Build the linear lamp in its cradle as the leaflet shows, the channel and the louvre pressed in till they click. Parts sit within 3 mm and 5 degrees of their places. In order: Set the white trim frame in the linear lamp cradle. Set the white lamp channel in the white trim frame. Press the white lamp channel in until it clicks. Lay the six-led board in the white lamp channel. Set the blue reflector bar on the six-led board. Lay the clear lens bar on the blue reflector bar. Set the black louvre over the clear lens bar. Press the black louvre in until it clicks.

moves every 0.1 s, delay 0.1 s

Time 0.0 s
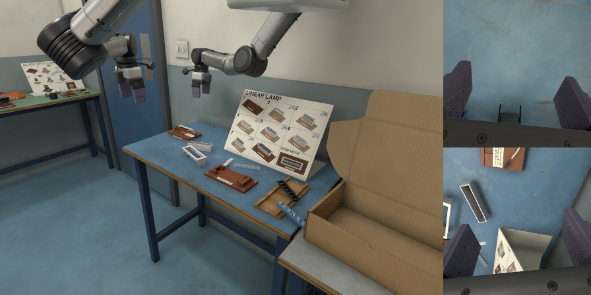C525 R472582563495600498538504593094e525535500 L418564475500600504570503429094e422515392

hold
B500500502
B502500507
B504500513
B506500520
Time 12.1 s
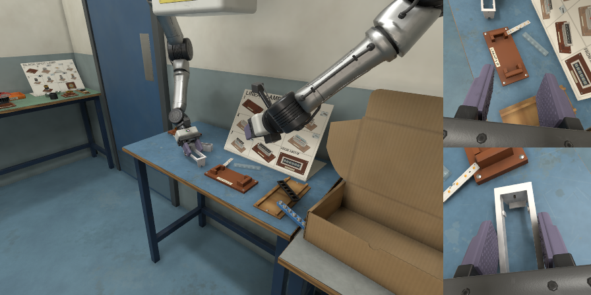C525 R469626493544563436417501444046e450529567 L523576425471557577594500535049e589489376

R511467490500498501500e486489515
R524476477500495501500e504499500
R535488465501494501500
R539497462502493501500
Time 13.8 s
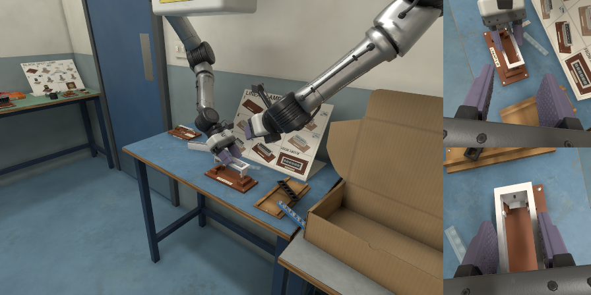C525 R509616455555569453434500425046e476534541 L523576425471557577594500535049e589489376

R499508500
R500509500
R502508500
R502505498
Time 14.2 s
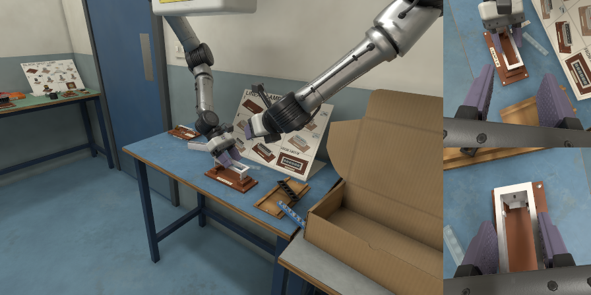C525 R509620455555569453434500425046e474535539 L523576425471557577594500535049e589489376

R501504498
R501503499
R500504500498500498500
R500505501497500497500
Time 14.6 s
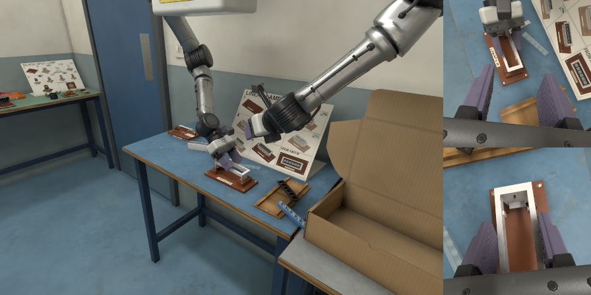C525 R510622455555569453434500425046e473536538 L523576425471557577594500535049e589489376

R499505501496500496500
R498505502496500495500
R498504501
hold
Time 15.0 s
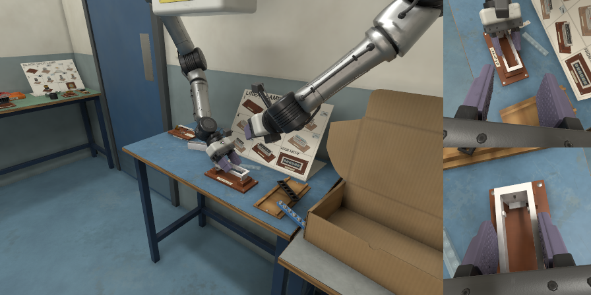C525 R509624456559563449434500425046e466540537 L523576425471557577594500535049e589489376

hold
R500500501500500500513
hold
R500500500
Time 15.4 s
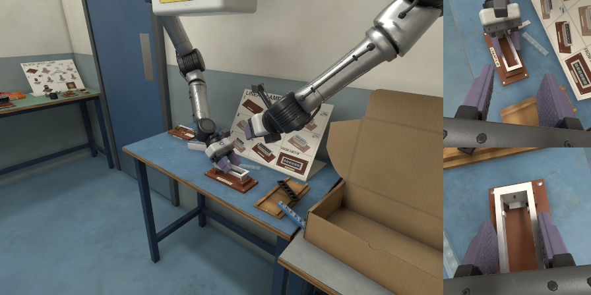C525 R509624456559562449434500425046e465540537 L523576425471557577594500535049e589489376

hold
hold
hold
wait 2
R500482501
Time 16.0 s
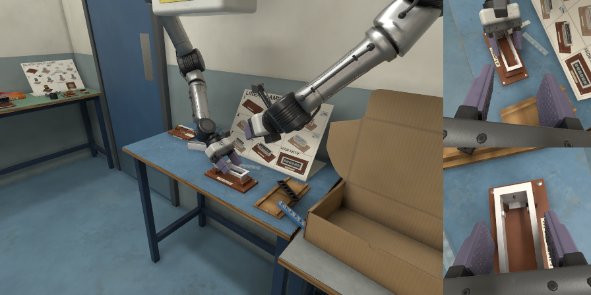C525 R509624456559562449434500425059e465540537 L523576425471557577594500535049e589489376

R497466506500500500483e509487526
R489472523500497500500
R478486539500494500500
R473495547500493500500
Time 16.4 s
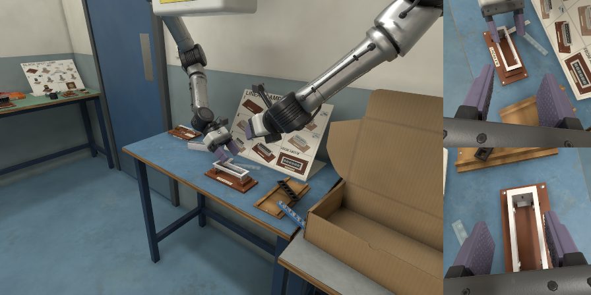C525 R506614462561562451437500423057e466536547 L524576425471557577594500535049e589489376

R474499549500492500500
R474501549500492500500
R473501548500492500500
R474501549500492500500
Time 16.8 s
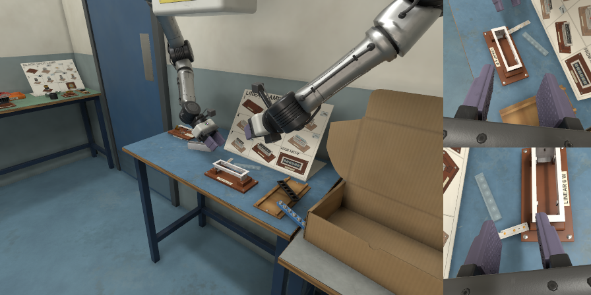C525 R494613483566563458446500416042e451532562 L523576425471557577594500535049e589489376

R475501549500493499500
R474501549500493499500
R473501548499492500500
R474501548499492500500
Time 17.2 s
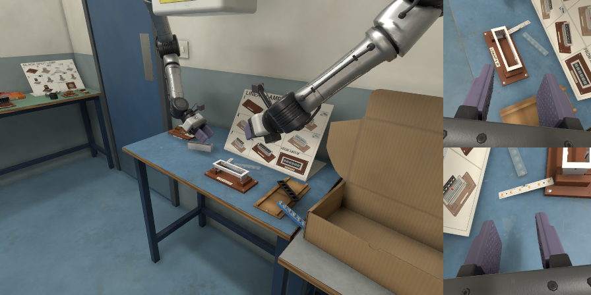C525 R484613502570562465454501411042e435526573 L523576425471557577594500535049e589489376

R475501547500493500500
R478501541500494500500
R482501532500495500500
R491501518
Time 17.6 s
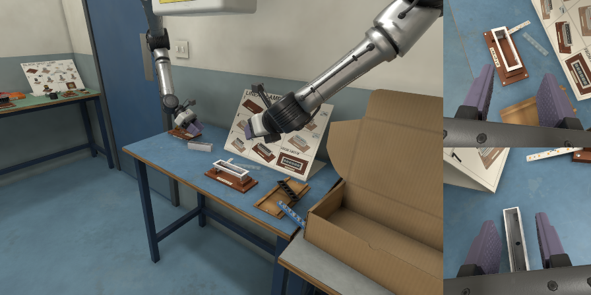C525 R472614522573562472464500407042e423518579 L523576425471557577594500535049e589489376

hold
R500500500
hold
hold
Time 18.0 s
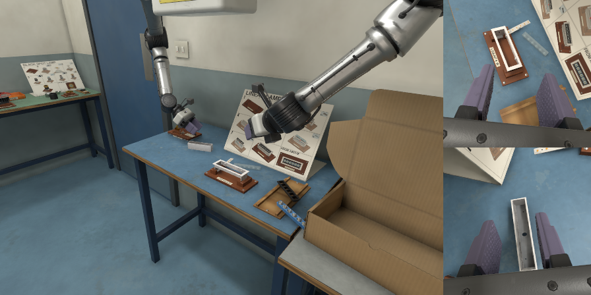C525 R470614526574562474466500406042e421517581 L523576425471557577594500535049e589489376

hold
R510514496501499500500
R518528493501498500500
R516532493
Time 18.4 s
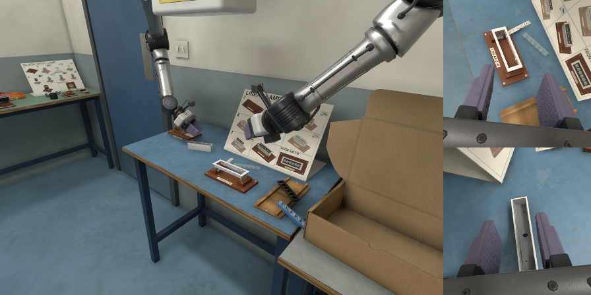C525 R472618526574562475467501405042e422518579 L523576425471557577594500535049e589489376

R506528497
R500517500
R500506500
hold
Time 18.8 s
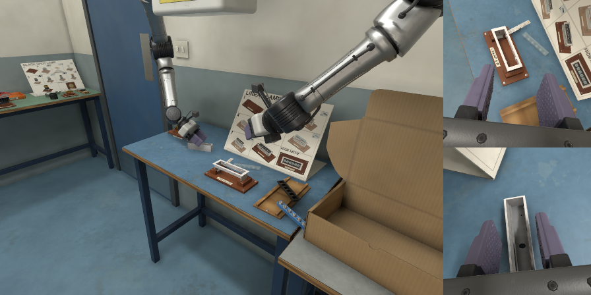C525 R475628524574562475468501405042e428527572 L523576425471557577594500535049e589489376

hold
R500500500500500500481
hold
hold
hold
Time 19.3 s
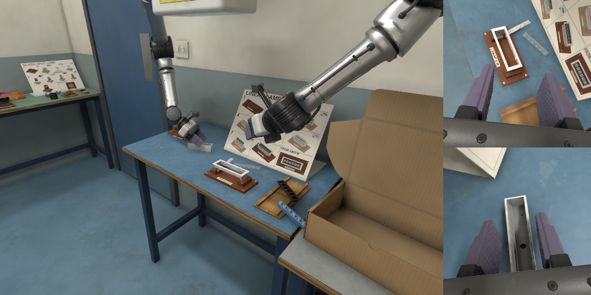C525 R475628524574562475468501405041e428527572 L523576425471557577594500535049e589489376

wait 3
R500500500500500500494
hold
hold
R499484500
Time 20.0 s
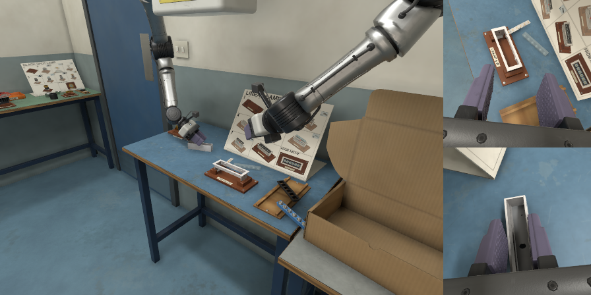C525 R475628524574562475468501405026e428527572 L523576425471557577594500535049e589489376

R500468499
R502461496500501500500
R507462487499502500500
R514475472499505500500
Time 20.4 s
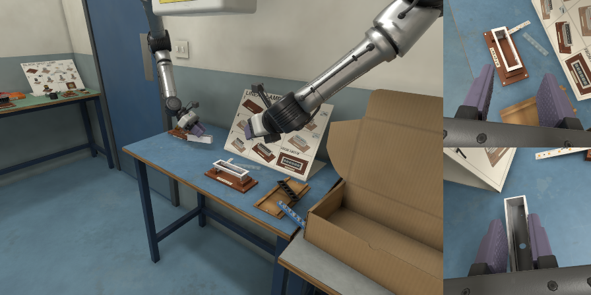C525 R476615523574563475467501406026e424520578 L523576425471557577594500535049e589489376

R519491460500507500500
R523500453500507499500
R523502454500507500500
R522502455500507500500
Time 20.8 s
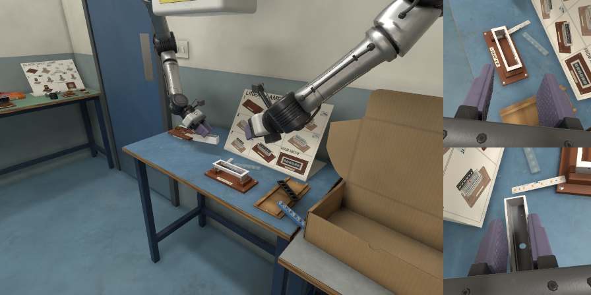C525 R485611505571562468458500409026e431523576 L523576425471557577594500535049e589489376

R521502455500508500500
R521501455500508500500
R522501455500507500500
R522502455500507500500
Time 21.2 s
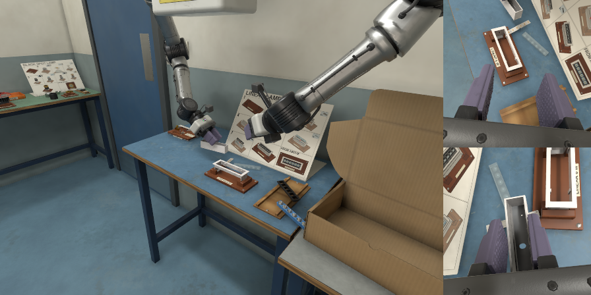C525 R494611486567562460448501414026e446530567 L523576425471557577594500535049e589489376

R521502455500508500500
R521501456500508501500
R521501457500507501500
R518501462500506500500
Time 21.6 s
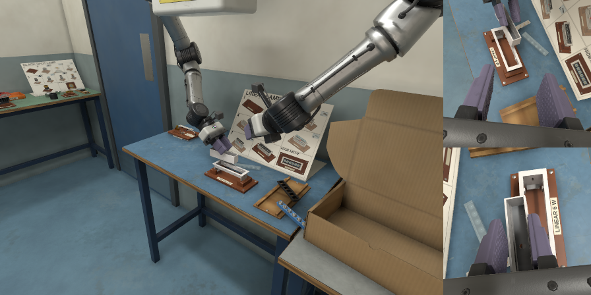C525 R504612466562563452439500421026e461534554 L523576425471557577594500535049e589489376

R514501471500505500500
R507501485
R502500496
hold
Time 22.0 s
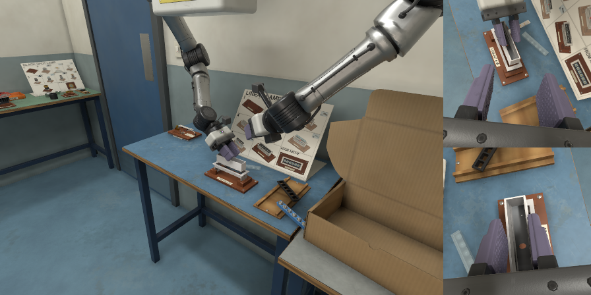C525 R509613455559563449434500425026e470536544 L523576425471557577594500535049e589489376

hold
R500501500
R499503500
R499507501
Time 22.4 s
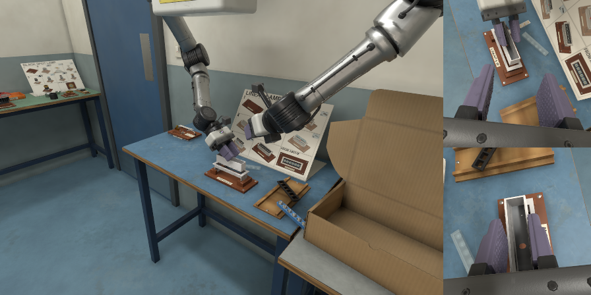C525 R509613456559563449434500425026e470536544 L523576425471557577594500535049e589489376

R499511501
R500512500
R500512500
R500511500
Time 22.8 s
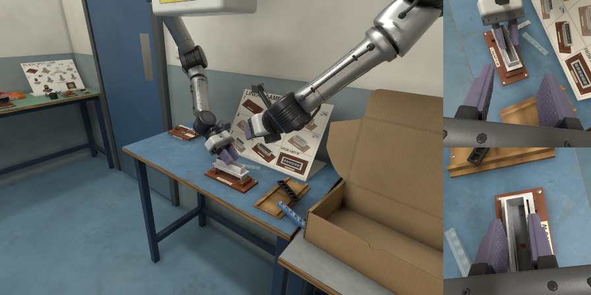C525 R509618456559563449434500425026e467537542 L523576425471557577594500535049e589489376

R500509500
R500505500
hold
hold
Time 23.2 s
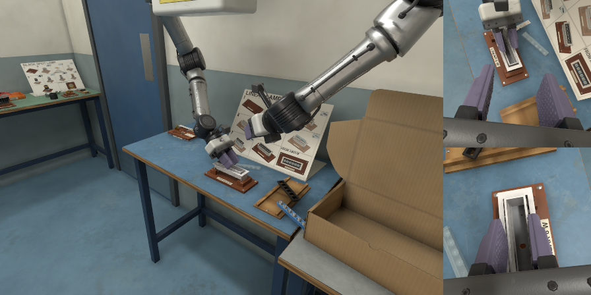C525 R509621456559563449434500425026e466539540 L523576425471557577594500535049e589489376

R500499500500500499510
R500500500500500499507
hold
hold
R500499500
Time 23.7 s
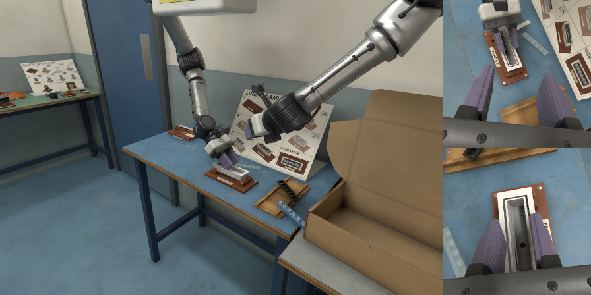C525 R509621456560562449434501425035e465539540 L523576425471557577594500535049e589489376

R498496502
R497493503
R498495502500500501500
hold
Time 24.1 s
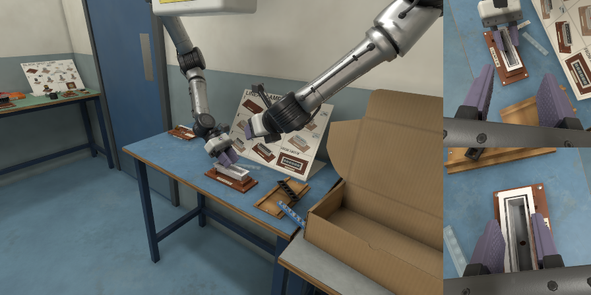C525 R508620456560562449434501424033e466539542 L523576425471557577594500535049e589489376

hold
R500500500500500500477
hold
hold
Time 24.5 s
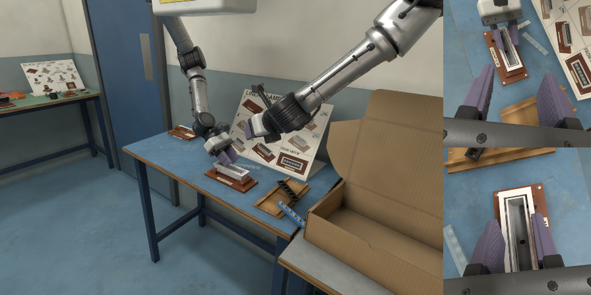C525 R508619457559563449434500424033e466538542 L523576425471557577594500535049e589489376

hold
hold
hold
R500501500
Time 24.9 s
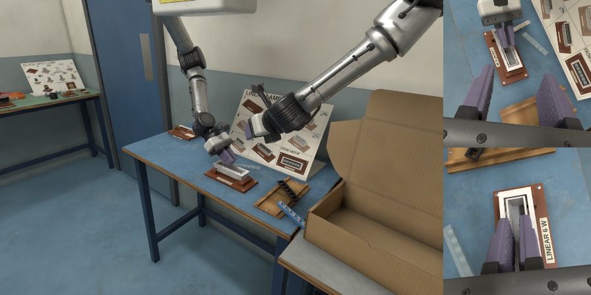C525 R508619457559563449434500424010e466538542 L523576425471557577594500535049e589489376

R500505500
R500509500
R500509500
R500508500
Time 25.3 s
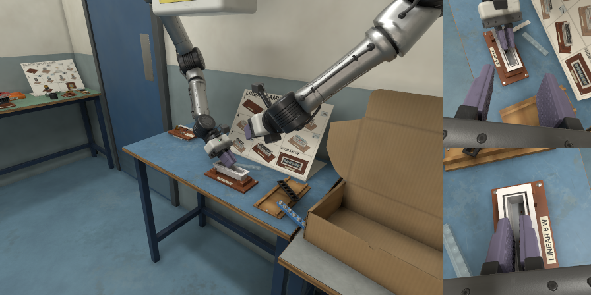C525 R508621457559563449434500424010e465539541 L523576425471557577594500535049e589489376

R500509500
R500511501500500500500
hold
hold
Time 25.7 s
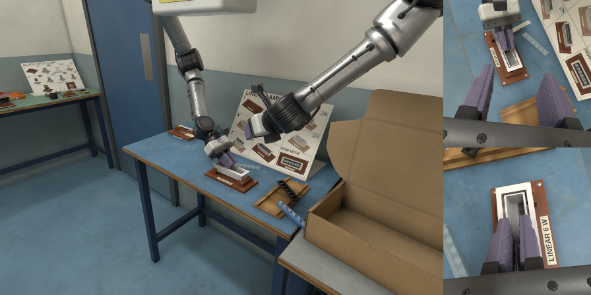C525 R508622457560561448434500425010e464540540 L523576425471557577594500535049e589489376

hold
R501492500
R501477501501499501520
R501474505500493501500
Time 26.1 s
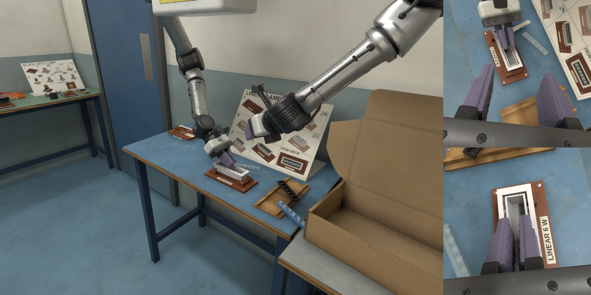C525 R508621457559562449435500424010e464539541 L523576425471557577594500535049e589489376

R500484509500486502500
R499493510500483503500
R500498510500482503500
R500500511500482502500
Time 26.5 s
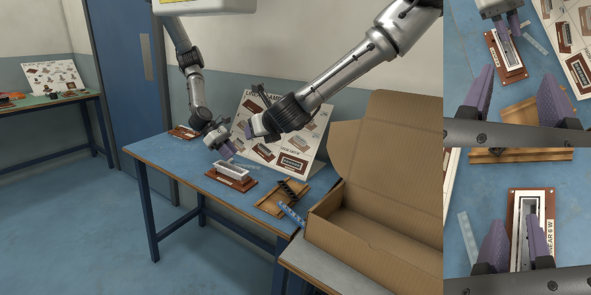C525 R508613460566564462451498413028e464538545 L523576425471557577594500535049e589489375

R500501511500482502500
R500501511500482502500e481508493
R500501511500482502500
R499501511500482502500
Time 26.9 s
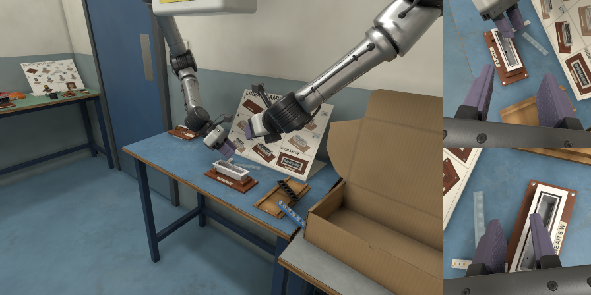C525 R508613465572567481477497403030e457541543 L523576425471557577594500535049e589489376

R499501511500482502500
R499501511500482502500
R499501511500482503500
R499500511500482503500
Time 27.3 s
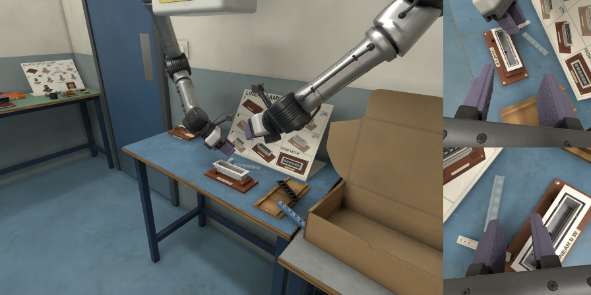C525 R508614470572569501505496400030e450544539 L523576425471557577594500535049e589489376

R499500511500482502500
R499501511500483502500
R498501511500483502500
R498501511500482502500
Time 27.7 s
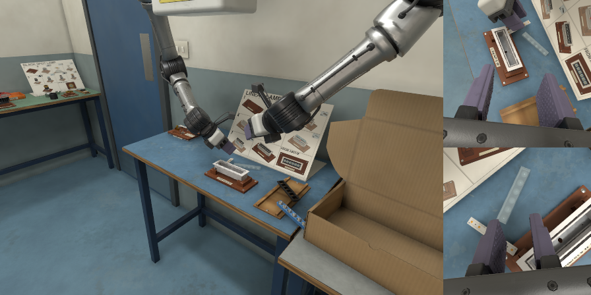C525 R507614475567572519531497405030e446546535 L523576425471557577594500535049e589489376

R498500510500482502500
R498500510500482502500
R498501510500482503500
R498501510500482503500
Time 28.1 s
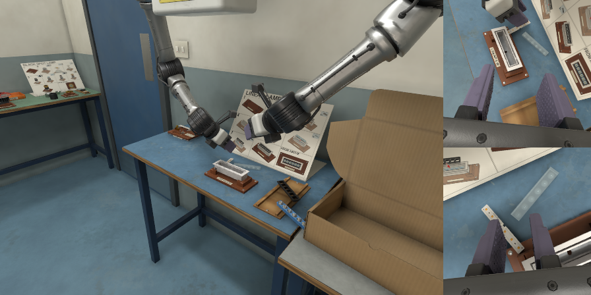C525 R506614480557574536556498417030e444548530 L523576425471557577594500535049e589489376

R498500510500482502500
R497500510500483502500
R497501510500483502500
R497501510500482502500
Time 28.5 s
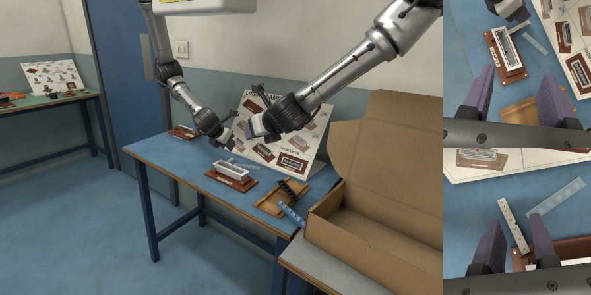C525 R505614484542576549576500435030e442549525 L523576425471557577594500535049e589489376

R497500509500482503500
R498500508500485502500e497502489
R498500506500489501500
R498500504500494501500
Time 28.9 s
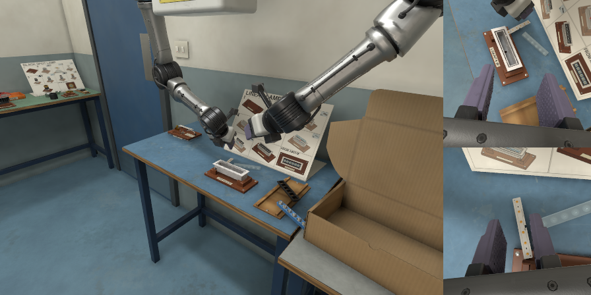C525 R504615488527577558589503455030e442550520 L523576425471557577594500535049e589489376

hold
hold
R500500500500500500500
R501502502
R505511511
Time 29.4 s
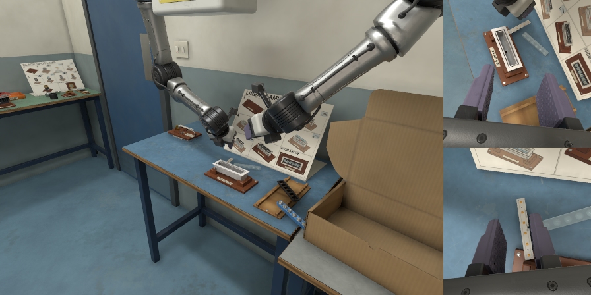C525 R503615489524577558591503459030e441550519 L523576425471557577594500535049e589489376

R510522522500499499500
R513529528
R513531527
R509531518499500499500
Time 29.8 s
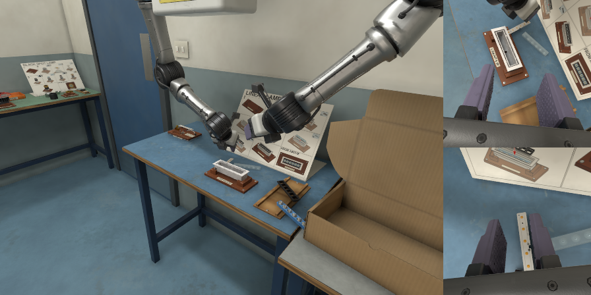C525 R507623497524577559591503460030e444549520 L523576425471557577594500535049e589489376

R504528508
R500517502
hold
hold
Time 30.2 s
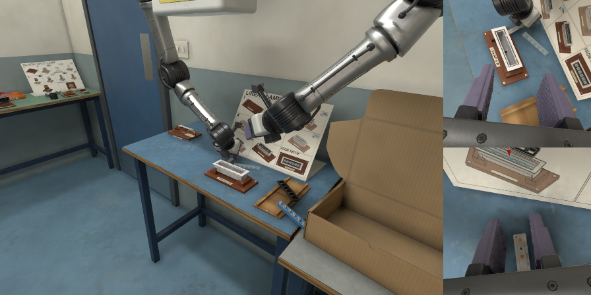C525 R510634502525577558591501460030e449549518 L523576425471557577594500535049e589489376

R500500500
hold
R500500499500500500481
hold
R500500500
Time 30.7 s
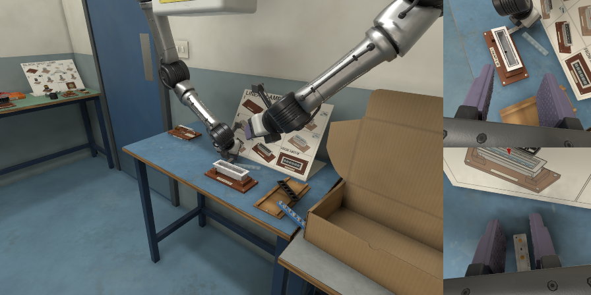C525 R510634502525577558591501459030e449549518 L523576425471557577594500535049e589489376

hold
hold
hold
hold
R500500500500500500495
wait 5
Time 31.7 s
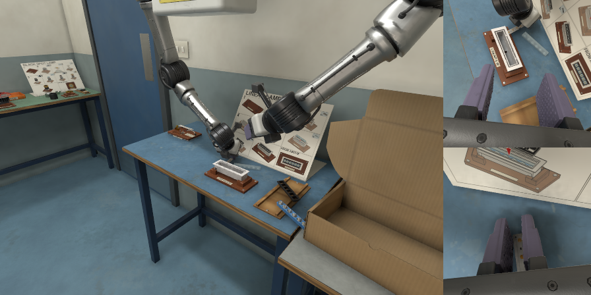C525 R510634502525577558591501459014e449549518 L523576425471557577594500535049e589489376

hold
R500482500
R500465499
R501459497501504499500e485499520
R502462493501509498500
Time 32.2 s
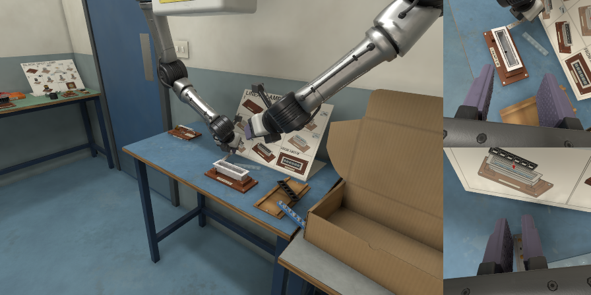C525 R510625502525577558591501459014e447549522 L523576425471557577594500535049e589489376

R503476488501513497500
R504491485501516496500
R504498483501518495500
R503498482501519495500
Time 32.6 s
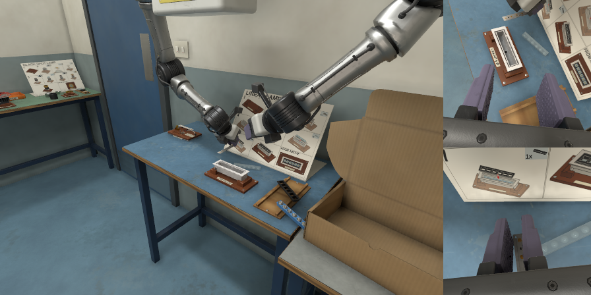C525 R511616497538575553582498443014e443548528 L523576425471557577594500535049e589489376

R503498482501519495500
R504498483501518496500
R504498483500518496500
R504498482500519495500
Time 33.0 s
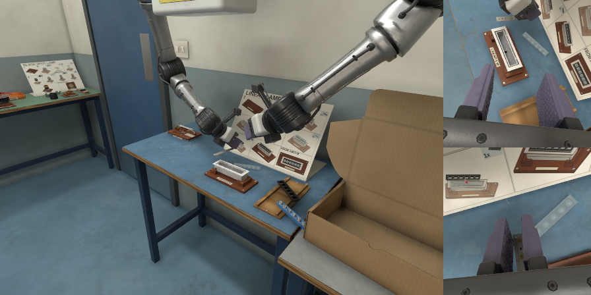C525 R513615488559571539560494421014e444547531 L523576425471557577594500535049e589489376

R503498482501519495500
R503498482501518496500
R503498482500518496500
R503498482500518495500
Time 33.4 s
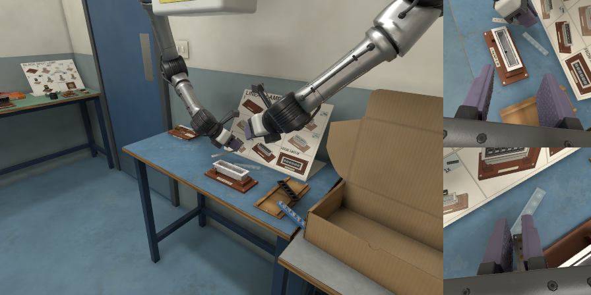C525 R514614481571566524539492408014e447546534 L523576425471557577594500535049e589489376

R502498482501518495500
R502498481501518496500
R502498481501518496500
R502498482501519495500e508497504
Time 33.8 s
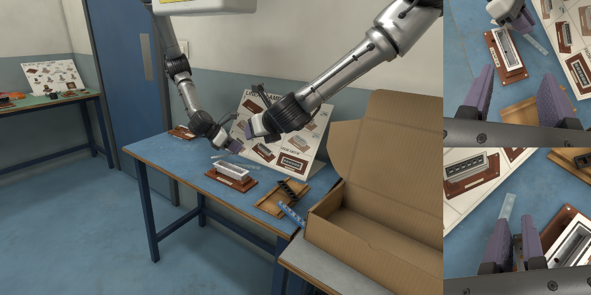C525 R515613472580560501508491401014e451545537 L523576425471557577594500535049e589489376

R501498482500519495500
R501498482500518496500
R502498481501518496500
R501498481501518496500
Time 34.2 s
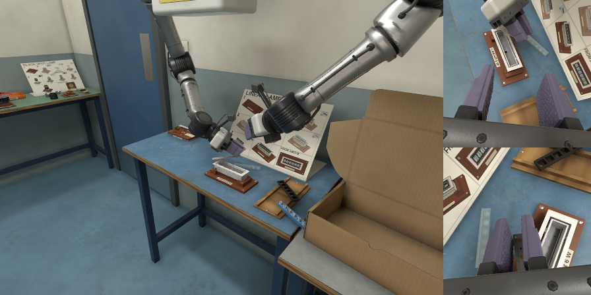C525 R516612464581555479479493402014e455543539 L523576425471557577594500535049e589489376

R500498482501518495500
R500498482500519495500
R501498482500519496500
R501498482501518496500
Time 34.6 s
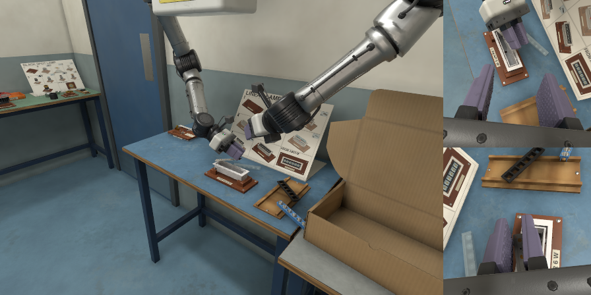C525 R516612456576549457452496412014e462541539 L523576425471557577594500535049e589489376

R500498484501515496500
R499498488501512497500
R500499494500507499500
hold
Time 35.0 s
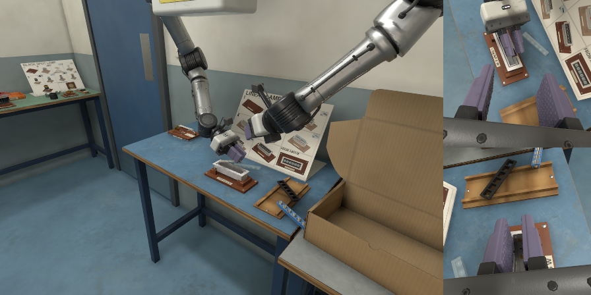C525 R516611450567546443435500424014e468539538 L523576425471557577594500535049e589489376

R499500499500500500500
R499500500
hold
R500502500
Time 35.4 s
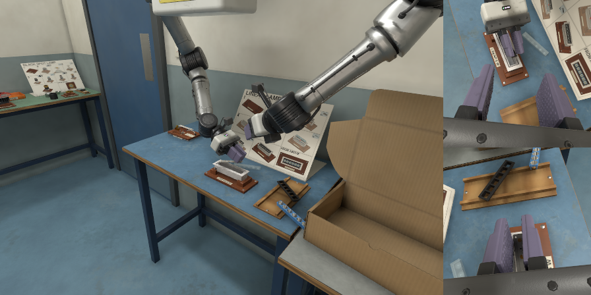C525 R516611449567546442435500424014e468539538 L523576425471557577594500535049e589489376

R500504500500500499500
R500509500
R500514501
R500515501
